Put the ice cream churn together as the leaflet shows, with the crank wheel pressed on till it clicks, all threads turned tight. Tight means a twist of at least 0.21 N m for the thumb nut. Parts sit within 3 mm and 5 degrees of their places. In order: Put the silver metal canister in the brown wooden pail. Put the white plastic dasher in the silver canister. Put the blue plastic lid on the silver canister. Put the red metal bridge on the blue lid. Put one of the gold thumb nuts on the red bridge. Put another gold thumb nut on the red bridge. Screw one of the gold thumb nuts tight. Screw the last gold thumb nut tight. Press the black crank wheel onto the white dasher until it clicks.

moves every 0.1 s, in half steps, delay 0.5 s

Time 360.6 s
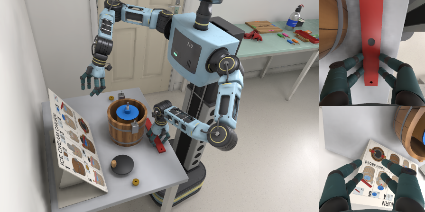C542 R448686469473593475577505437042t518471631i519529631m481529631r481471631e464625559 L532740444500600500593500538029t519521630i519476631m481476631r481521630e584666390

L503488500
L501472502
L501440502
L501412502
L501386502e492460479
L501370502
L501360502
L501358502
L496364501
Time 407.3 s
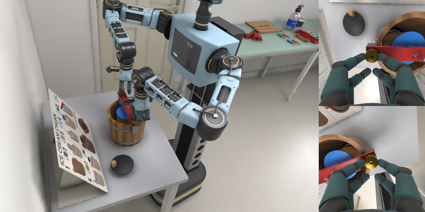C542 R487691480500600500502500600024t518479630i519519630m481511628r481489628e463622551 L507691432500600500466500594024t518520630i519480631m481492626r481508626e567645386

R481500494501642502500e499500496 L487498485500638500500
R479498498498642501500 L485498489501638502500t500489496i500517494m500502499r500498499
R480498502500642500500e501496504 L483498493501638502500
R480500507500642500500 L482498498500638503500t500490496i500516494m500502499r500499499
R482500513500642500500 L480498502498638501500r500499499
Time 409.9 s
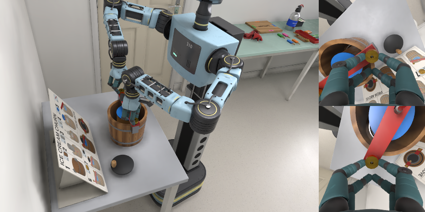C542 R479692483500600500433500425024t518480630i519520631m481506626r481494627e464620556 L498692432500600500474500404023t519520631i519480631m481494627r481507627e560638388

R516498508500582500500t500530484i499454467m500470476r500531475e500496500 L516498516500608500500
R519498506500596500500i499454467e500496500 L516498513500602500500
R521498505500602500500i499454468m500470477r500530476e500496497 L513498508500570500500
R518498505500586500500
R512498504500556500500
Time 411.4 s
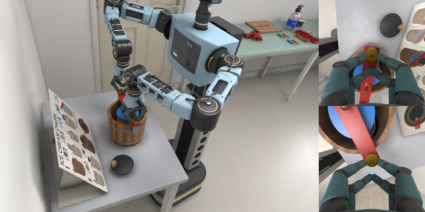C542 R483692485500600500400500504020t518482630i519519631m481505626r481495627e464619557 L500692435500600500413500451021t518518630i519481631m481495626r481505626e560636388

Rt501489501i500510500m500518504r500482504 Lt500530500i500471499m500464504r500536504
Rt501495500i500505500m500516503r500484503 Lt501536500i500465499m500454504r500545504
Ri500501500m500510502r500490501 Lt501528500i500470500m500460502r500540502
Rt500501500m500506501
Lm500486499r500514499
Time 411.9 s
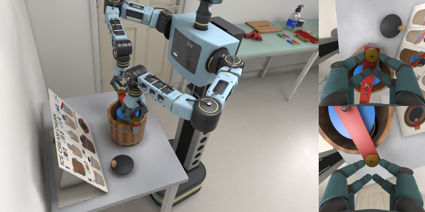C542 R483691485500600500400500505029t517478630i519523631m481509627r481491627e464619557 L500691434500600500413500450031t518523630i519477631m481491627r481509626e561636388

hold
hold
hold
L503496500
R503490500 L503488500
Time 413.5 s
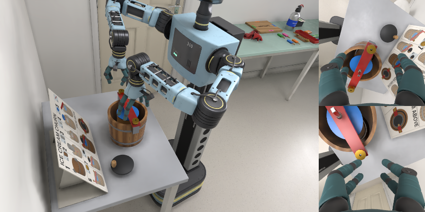C542 R473681486492599493400492505043t518470631i519529631m481528631r481472630e466616563 L500675432497600499438497422112t519565631i519435631m481435631r481564631e561631387

R477508506 L448522485505400511500e478502513
Re502500503 L439536486506398513500
L436544489506398513500
L435546487508400514500
L435550487509400516500
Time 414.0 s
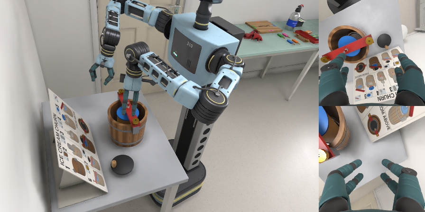C542 R454685490476595481403476507043t518471631i519529631m481529631r481472630e469620575 L495665428492600496507496400112t519565631i519435631m481435631r481564631e561626387

L436550486510400518500
L438550488510400518500
L442550487511400516500
L454548486513400518500
L470550485514400520500
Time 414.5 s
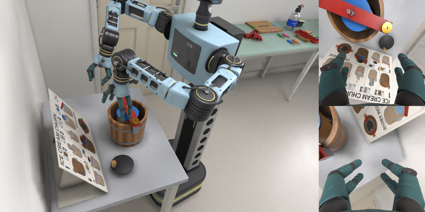C542 R452686490473594480404474507043t518471631i519529631m481529631r481472630e470620577 L481673425489599493572504430112t519565631i519435631m481435631r481564631e555627391

L493550480514402520500
L513548476517402520500
L533548474518402519500e540532474
L548548471518402519500
L560550470518402519500
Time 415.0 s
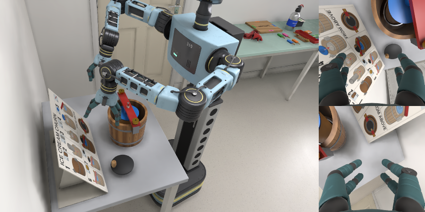C542 R452686490473594480404474507043t518471631i519529631m481529631r481472630e470620577 L469683422483598491599516497112t519565631i519435631m481435631r481564631e548634396

L564548470521402519500
L564548470522402521500
L564548470522402521500
L566548468524402520500e573530478
L565548471524404520500e572524481
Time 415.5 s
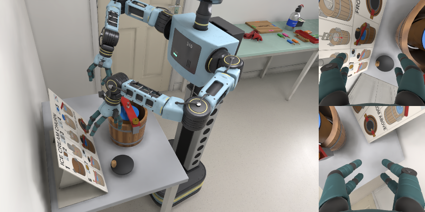C542 R452686490473594480404474507043t518471631i519529631m481529631r481472630e470620577 L473694417477597488573525563112t519565631i519435631m481435631r481564631e554641393

L559548473524412520500
L553548475523422518500
L542548480519436516500
L532546483514450512500
L519544489510466508500
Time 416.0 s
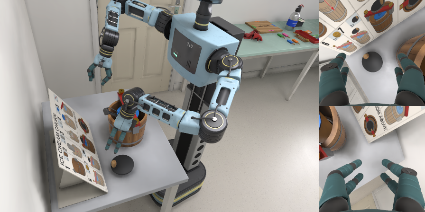C542 R452686490473594480404474507043t518471631i519529631m481529631r481472630e470620577 L486704411472595486510518598112t519565631i519435631m481435631r481564631e569649387

L511540492505480504500
L504532495502490503500
L502522499
hold
L501504502500500500500
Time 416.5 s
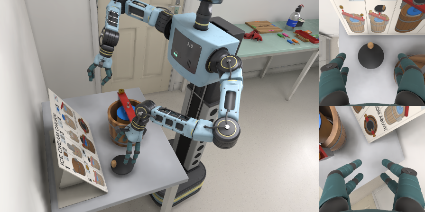C542 R452686490473594480404474507043t518471631i519529631m481529631r481472630e470620577 L495714406468593484460502592112t519565631i519435631m481435631r481564631e582654385

hold
hold
hold
L500508500
L497520500
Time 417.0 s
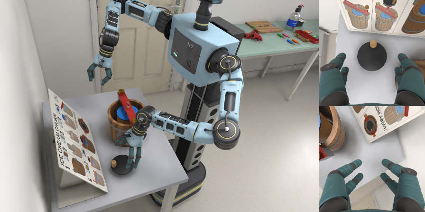C542 R452686490473594480404474507043t518471631i519529631m481529631r481472630e470620577 L495720405468593483454500589112t519565631i519435631m481435631r481564631e583656385

L494540499
L492554499
L490558497500500500500e482518513
L492556496
L493548497
L495542496
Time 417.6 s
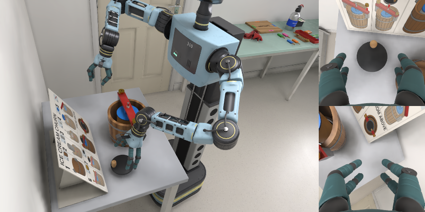C542 R452686490473594480404474507043t518471631i519529631m481529631r481472630e470620577 L495722405468593484454500589112t519565631i519435631m481435631r481564631e583657386

L496530498
L499522498
hold
L501504502
L501500502
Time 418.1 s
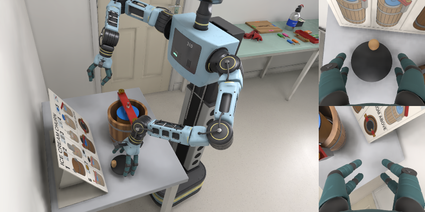C542 R452686490473594480404474507043t518471631i519529631m481529631r481472630e470620577 L493734404469594484454500589112t519565631i519435631m481435631r481564631e580661388

hold
hold
Lt500494500i500505500m500504500r500496500
hold
Lt500495500i500505500m500504500r500496500
Lt500495500i500505500m500504500r500496500
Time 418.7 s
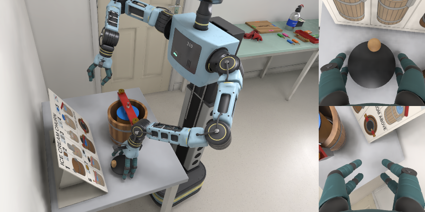C542 R452686490473594480404474507043t518471631i519529631m481529631r481472630e470620577 L492737404468593484454500589112t519565631i519435631m481435631r481564631e579663390

Lt500495500i500505500m500504500r500496500
Lt500495500i500505500r500496500
Lt500495500i500505500m500503500r500496500
Lt499500500i500499500m500503499r500496499
Lt500501500m500503499
Lt500498501i500502501m500499500r500501500
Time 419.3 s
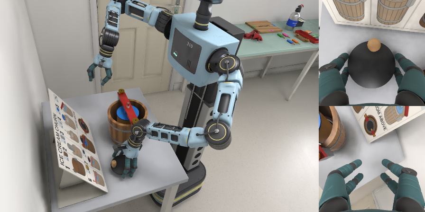C542 R452686490473594480404474507043t518471631i519529631m481529631r481472630e470620577 L492737404468593484454500589098t519557631i519442631m481441632r481558632e579663390

Lt500477501i500533501m500530502r500471501
Lt500457495i500562488m500560490r500441488
Lt500445486i500578469m500577471r500425470
hold
Li500577468r500429470
Lm500575471
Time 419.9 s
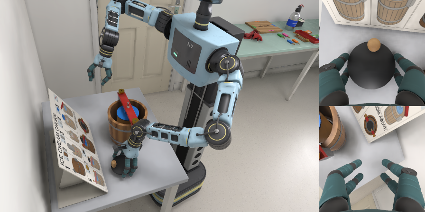C542 R452686490473594480404474507043t518471631i519529631m481529631r481472630e470620577 L492737404468593484454500589096t519555631i519443631m481444631r481554631e579663390

Li500577469
hold
hold
hold
hold
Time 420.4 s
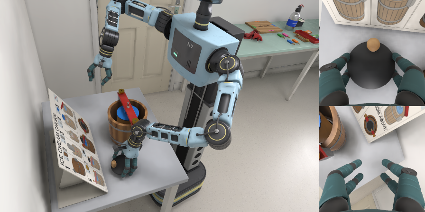C542 R452686490473594480404474507043t518471631i519529631m481529631r481472630e470620577 L492737404468593484454500589088t520550631i519446632m481447632r481549632e579663390

hold
L503492500
L503480500
L503456500
L501428502
L501402502e503462480
L501380502e501454477
L500370503499502498500e498452480
L496370508500506497500e491456484
L490378517499514496500e480460489
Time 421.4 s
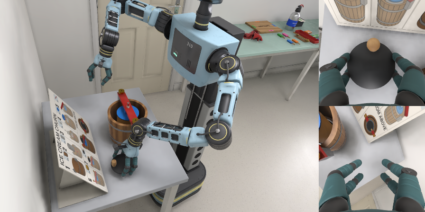C542 R452686490473594480404474507043t518471631i519529631m481529631r481472630e470620577 L492735404468593484454500589088t520550631i519446632m481447632r481549632e579662389

L482390530500526493500e465464495
L472404547500540490500
L460418562501554487500
L452432575501568487500i501577468m501574471r501429470
L450446589502580489500i501577468m501574471r501429470
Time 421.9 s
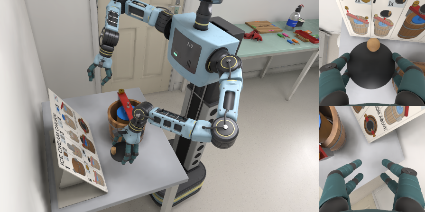C542 R452686490473594480404474507043t518471631i519529631m481529631r481472630e470620577 L492711404468593484455500589088t520550631i519446632m481447632r481549632e580653385

L460454596503588490500i501577469m501574471r501429470
L474458599505590494500i501577469m501574471r501429470
L496460598506592498500i501577469m501574472r501429471e458486520
L516460599508592501500i501577468m501574471r501429470e472486512
L535464595508590504500i501577468m501574471r501429470
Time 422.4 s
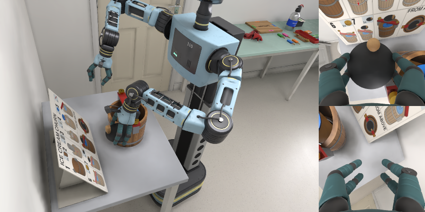C542 R452686490473594480404474507043t518471631i519529631m481529631r481472630e470620577 L485692414471596493483503599088t520550631i519446632m481447632r481549632e570647386

L550466592510586508500i501577468m502574471r501429470
L555474581509576509500i501577469m502574471r502429470
L551482569510564510500i502577469m502574471r502429470
L541492555509550509500i502577469m502574472r502429471
L530500540507536507500i502577468m502574471r502429470
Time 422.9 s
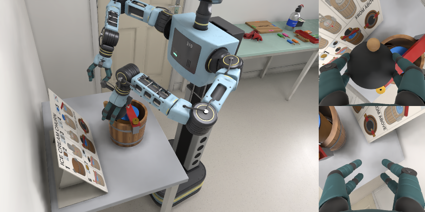C542 R452686490473594480404474507043t518471631i519529631m481529631r481472630e470620577 L480683434478597512546499589088t520550631i519446632m481447632r481549632e559644390

L521504527505524504500i502577468m502574471r502429470
L514508512i502577469m502574472r502429470
Li502577469m502574472r502429470
Li502577469m502574472r502429471
L503500500i502577469m502574472r502429471
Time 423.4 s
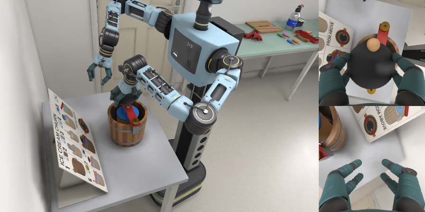C542 R452686490473594480404474507043t518471631i519529631m481529631r481472630e470620577 L490678451483594528585500553088t520550631i519446632m481447632r481549632e558645391

Li502577469m502574472r502429471
Li502577469m502574472r502429471
Li502577469m502574472r502429471
Li502577469m502574472r502429471
L504502499i502577469m502574472r502429471
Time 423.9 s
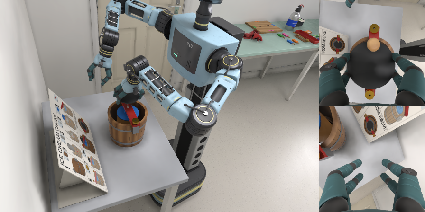C542 R452686490473594480404474507043t518471631i519529631m481529631r481472630e470620577 L492680455485593532590500544088t520550631i519446632m481447632r481549632e559646391

L504506499500502500500i502577469m502574472r502429471
L505512497i502577469m502574472r502429471
L505518497i502577469m502574472r502429471
L505520497i502577469m503574472r502429471
L504522499i502577469m503574472r503429471
L504522499i502577469m503574472r503429471
L504522499498498501500i503577469m503574472r503429471
L503522500i503577469m503574472r503429471
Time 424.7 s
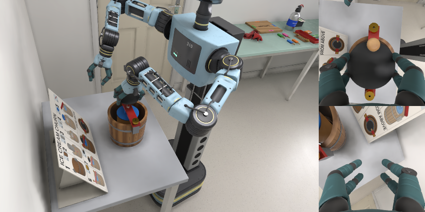C542 R452686490473594480404474507043t518471631i519529631m481529631r481472630e470620577 L493681455485593532590500543088t520550631i519446632m481447632r481549632e559647391

L503520500500496500500i503577468m503574472r503429470
L503516500i503577469m503574472r503429471
L502512499t498447486i503577469m503574472r503429470
Li503577469m503574472r503429471
Li503577468m503574472r503429470
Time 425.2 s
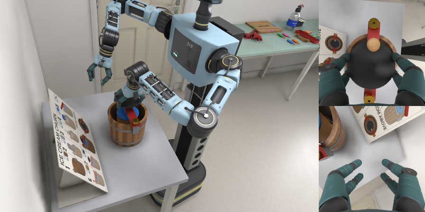C542 R452686490473594480404474507043t518471631i519529631m481529631r481472630e470620577 L493686454485594532590500543088t520550631i519446632m481447632r481549632e561649391

R502500499 Li503577468m503574472r503429470
Li503577469m503574472r503429470
Li503577469m503574472r503429470
Li503577469m503574472r503429470
Li503577469m503574472r503429470
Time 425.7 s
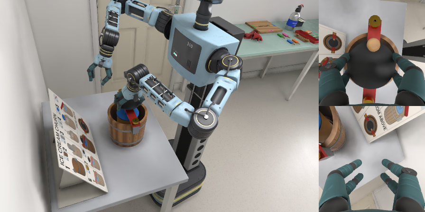C542 R452686490473594480404474507043t518471631i519529631m481529631r481472630e470620577 L493688454484593532590500545089t520550631i519446632m481447632r481549632e561650391

Li503577469m503574472r503429470
L503506500i503577469m503574472r503429470
L503512500i503577469m503574472r503429471
L503518500i503577469m503574472r503430471
L502524499i503577469m503574472r503430471
L502530499m500575471r500429469
L502534499
L502536499
L502536499
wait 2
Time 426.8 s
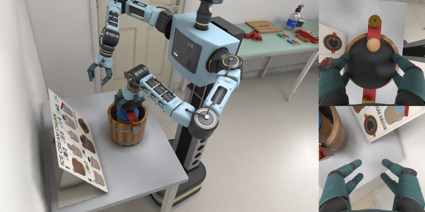C542 R453686490473594480404474507043t518471631i519529631m481529631r481472630e469620576 L493689454483593532590501545089t520550631i519446631m481448632r481549632e562650391

L502528499t499469497i500549494m500547494r500456492
L502518499t500497501i500505501m500505501r500496501
L502508499t500502500i500498500m500498500r500502500
L500500500t500504500i500497500m500497500r500504500
L501494502t499509500i500492500m500492500r500511500
Lt499514500i500490500m500488500r500515500
Lt498512500i500493500m500492500r500515499
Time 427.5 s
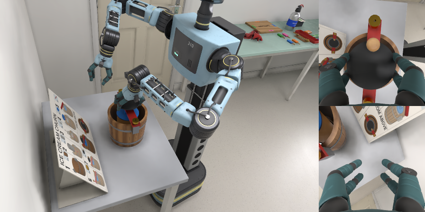C542 R453686490473594479404474507043t518471631i519529631m481529631r481472630e469620576 L493689454483593532590501545089t520550631i519445631m481447631r481548631e562651391

L506496501t499505500i500498500m500497500r500507500
L503488500t499499500i500501500r500500501
L504476499r500497500
L509450499r500498500e495472493
L519428499t500499500r500499500
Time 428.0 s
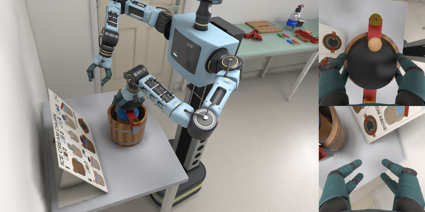C542 R452686490473594480404474507043t518471631i519529631m481529631r481472630e470620577 L493689454484593532589500545109t520562631i519436631m481438631r481560631e561651391

L543414499
L571414497
L594424495500500500500
L603438494
L591456494
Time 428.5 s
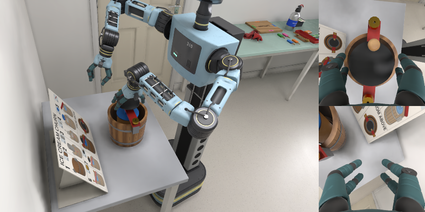C542 R452686490473594480404474507043t518471631i519529631m481529631r481472630e470620577 L493685454484593532589500545112t518566631i519435631m481435631r481565631e561649390

L568472496
L539486500
L517494500
hold
hold
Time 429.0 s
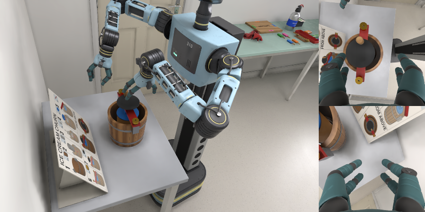C542 R452686490473594480404474507043t518471631i519529631m481529631r481472630e470620577 L507669453483593532589501545112t518565631i519435631m481435631r481565631e568642385

hold
hold
hold
hold
hold
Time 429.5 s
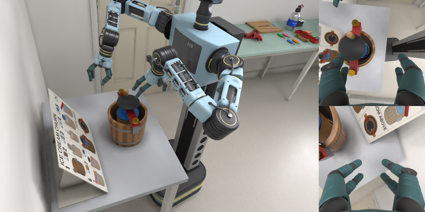C542 R452686490473594480404474507043t518471631i519529631m481529631r481472630e470620576 L515665453484593532589500545112t518565631i519435631m481435631r481565631e573640383

hold
hold
hold
hold
hold
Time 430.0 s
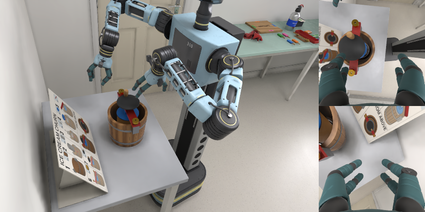C542 R452686490473594480404474507043t518471631i519529631m481529631r481472630e470620577 L515665453484593532589500545112t518565631i519435631m481435631r481565631e573640383

hold
hold
hold
hold
hold
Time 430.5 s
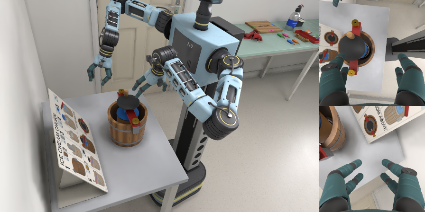C542 R452686490473594480404474507043t518471631i519529631m481529631r481472630e470620577 L515665453484593532589500545112t518565631i519435631m481435631r481565631e573640383

done
